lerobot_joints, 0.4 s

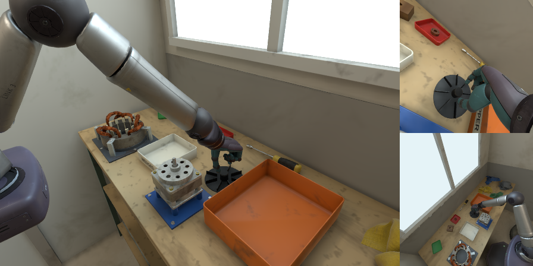R joints 36 50 18 92 33 9 -63, 621 -172 885, 0 0 -100, 100 6 0, 26, tips 15 19 124, 15 75 125, 6 44 74, -10 40 66, -21 39 60. Torso joints 715. Base. Camera 214 -590 1360, 52 69 -51, 78 -62 -5
{"j1.pos": 36.0, "j2.pos": 50.2, "j3.pos": 17.7, "j4.pos": 91.5, "j5.pos": 33.2, "j6.pos": 8.8, "j7.pos": -63.0, "grip.pos": 27, "thumb_x.pos": 14.9, "thumb_y.pos": 18.8, "thumb_z.pos": 124.2, "index_x.pos": 15.3, "index_y.pos": 75.1, "index_z.pos": 124.9, "middle_x.pos": 6.1, "middle_y.pos": 43.5, "middle_z.pos": 74.4, "ring_x.pos": -9.7, "ring_y.pos": 40.4, "ring_z.pos": 66.2, "little_x.pos": -21.4, "little_y.pos": 39.0, "little_z.pos": 60.0, "t1.pos": 715.3, "forward.pos": 0.0, "left.pos": 0.0, "turn_left.pos": 0.0}

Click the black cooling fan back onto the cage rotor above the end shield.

{"j1.pos": 37.4, "j2.pos": 54.2, "j3.pos": 20.0, "j4.pos": 90.6, "j5.pos": 32.5, "j6.pos": 6.0, "j7.pos": -64.6, "grip.pos": 27, "thumb_x.pos": 15.1, "thumb_y.pos": 18.4, "thumb_z.pos": 124.3, "index_x.pos": 15.3, "index_y.pos": 75.2, "index_z.pos": 124.9, "middle_x.pos": 6.1, "middle_y.pos": 43.3, "middle_z.pos": 74.8, "ring_x.pos": -9.3, "ring_y.pos": 40.4, "ring_z.pos": 65.8, "little_x.pos": -21.0, "little_y.pos": 39.1, "little_z.pos": 60.3, "t1.pos": 715.3, "forward.pos": 0.1, "left.pos": 0.0, "turn_left.pos": 0.0}
